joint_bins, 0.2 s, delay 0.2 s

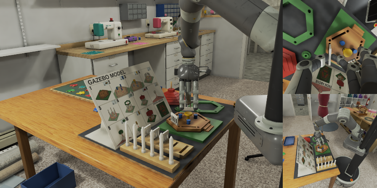R joints -70 49 -56 106 32 68 161, 512 253 112, -6 0 -100, -99 15 6, 2, tips 0 -14 175, 30 95 177, 0 12 178, -30 94 177. Torso joints 696. Base. Camera -574 468 527, 94 1 -33, -1 -100 -4

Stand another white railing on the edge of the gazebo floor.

128 128 128 128 128 128 128 0 128 128 128 128 128 128 128 128 128 128 128 128 128 128 128 128
